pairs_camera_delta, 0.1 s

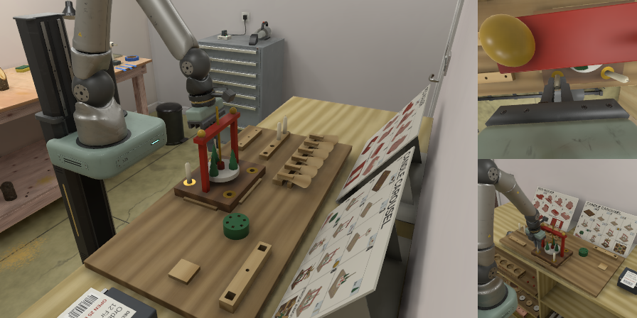R -70 -37 976, 17 89 42, -48 45 -75, 11. Base. Camera 1381, -1 -88 -48

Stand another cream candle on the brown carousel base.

position x=+0 y=+6 z=+3 grip=-11 | base forward=+0 left=+0 turn_left=+0.0
